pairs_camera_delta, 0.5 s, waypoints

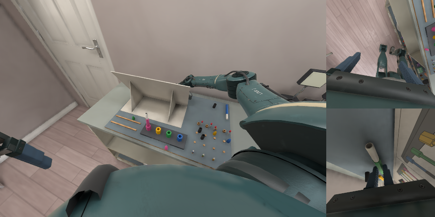R 47 -90 809, -60 36 71, -36 67 -65, 15. L -302 133 210, 0 69 72, 89 -33 31, 110. Base. Head -27 46. Camera 555, 0 -69 -72

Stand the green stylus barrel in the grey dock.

R: position x=+31 y=-66 z=-187 rotation rx=+2.8 ry=-4.1 rz=-21.8 grip=-15 | L: position x=+0 y=+0 z=+0 | base forward=+0 left=+0 turn_left=+0.0
